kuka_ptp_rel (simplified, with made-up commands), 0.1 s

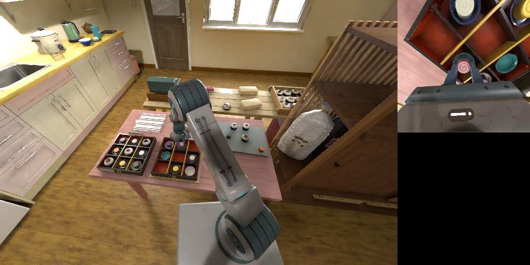R joints -32 48 -9 97 13 37 -26, 548 229 855, -1 1 -100, -66 75 1, 30. Torso joints 560. Base. Camera 2 146 1569, 66 -4 -75, -5 -100 0

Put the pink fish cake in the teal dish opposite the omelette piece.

PTP_REL {A1 0.06, A2 0.44, A3 0.09, A4 -0.18, A5 0.03, A6 -0.23, A7 0.00}
GRIP(29.8)
